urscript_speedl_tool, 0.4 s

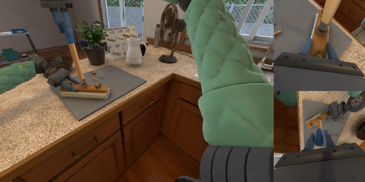R -289 68 524, 0 100 0, -93 0 36, 32. L -329 348 534, 81 58 -7, -8 0 -100, 48. Base. Camera 408, 0 57 82, 100 -1 0

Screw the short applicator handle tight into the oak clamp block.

speedl(in_tool([-0.001, -0.002, 0.000, 0.01, -0.01, -2.11]), a=5) # right
rq_move(180) # right
speedl(in_tool([0.000, 0.000, 0.000, 0.00, 0.00, 0.00]), a=5) # left
rq_move(168) # left
set_base([0.000, 0.000, 0.000])
